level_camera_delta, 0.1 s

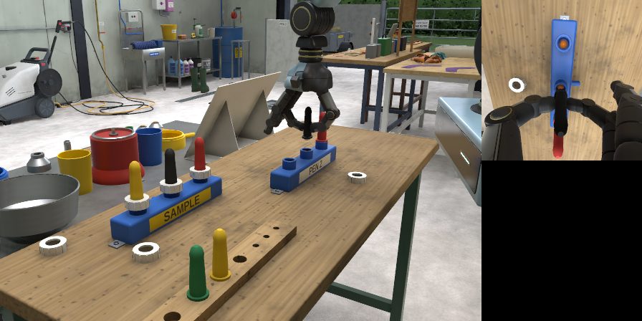R 172 306 1174, 0 100 0, -85 0 53, 14, tips 0 -22 157, 30 97 176, 0 16 159, -30 108 170. Base. Camera 425, 0 31 95, 100 0 0

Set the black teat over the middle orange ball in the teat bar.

R499518499500500500486t500505498i500500500m500491496r500500499 B500500500
